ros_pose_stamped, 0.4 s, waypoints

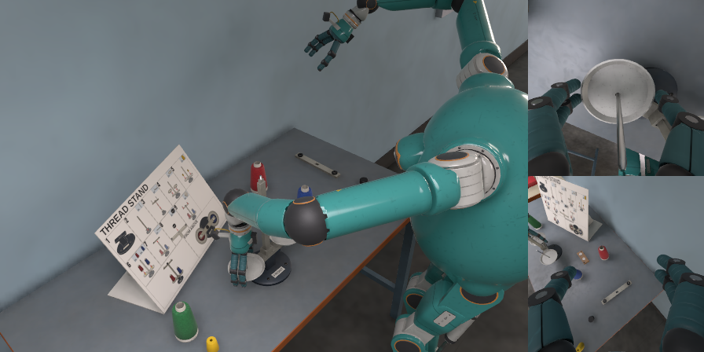R 541 -294 434, 57 43 -70, 60 -80 0, 114, tips 0 -66 146, 12 65 147, -12 65 146. L 511 329 86, 0 -1 -100, 23 -97 1, 105, tips 0 65 145, 12 -57 146, -12 -57 146. Base. Camera 31 1092 1088, 37 -70 -61, -90 -43 -5
right_pose: {position: {x: 0.5410, y: -0.2936, z: 0.4337}, orientation: {x: -0.876, y: -0.289, z: -0.367, w: 0.123}}
right_gripper: {position: 0.1140}
right_thumb: {thumb_x: 0.0000, thumb_y: -0.0664, thumb_z: 0.1456}
right_index: {index_x: 0.0115, index_y: 0.0647, index_z: 0.1465}
right_middle: {middle_x: -0.0115, middle_y: 0.0647, middle_z: 0.1464}
left_pose: {position: {x: 0.5110, y: 0.3288, z: 0.0857}, orientation: {x: 0.993, y: 0.114, z: 0.002, w: 0.005}}
left_gripper: {position: 0.1047}
left_thumb: {thumb_x: 0.0000, thumb_y: 0.0650, thumb_z: 0.1453}
left_index: {index_x: 0.0115, index_y: -0.0567, index_z: 0.1465}
left_middle: {middle_x: -0.0115, middle_y: -0.0569, middle_z: 0.1463}
base: {forward: 0.0000, left: 0.0000, turn_left: 0.000}

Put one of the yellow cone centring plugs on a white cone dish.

right_pose: {position: {x: 0.5411, y: -0.2937, z: 0.4335}, orientation: {x: -0.876, y: -0.289, z: -0.367, w: 0.122}}
right_gripper: {position: 0.1145}
right_thumb: {thumb_x: 0.0000, thumb_y: -0.0671, thumb_z: 0.1456}
right_index: {index_x: 0.0115, index_y: 0.0646, index_z: 0.1463}
right_middle: {middle_x: -0.0115, middle_y: 0.0644, middle_z: 0.1463}
left_pose: {position: {x: 0.5115, y: 0.3275, z: 0.0866}, orientation: {x: 0.993, y: 0.117, z: 0.003, w: 0.006}}
left_gripper: {position: 0.1146}
left_thumb: {thumb_x: 0.0000, thumb_y: 0.0664, thumb_z: 0.1453}
left_index: {index_x: 0.0115, index_y: -0.0659, index_z: 0.1462}
left_middle: {middle_x: -0.0115, middle_y: -0.0652, middle_z: 0.1461}
base: {forward: -0.0001, left: -0.0003, turn_left: 0.000}
